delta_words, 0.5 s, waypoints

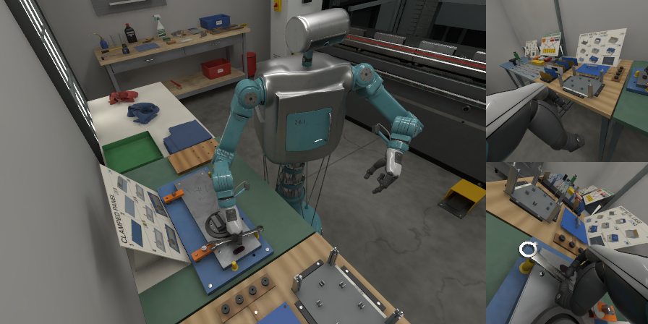R -75 793 504, -1 100 -1, 22 0 -98, 5, tips 18 32 106, 19 58 108, 7 45 63. L 416 656 617, -50 87 0, -1 -1 100, 37, tips 15 -11 124, 15 -82 126, 6 -44 74. Base. Camera 828, -4 65 76, 100 7 0

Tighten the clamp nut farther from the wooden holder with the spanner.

R right 3 near 8 cw 4 close 5t500503497i500495498m500500500 L right 0 open 1t500500500i501501500m500500500 B500500500
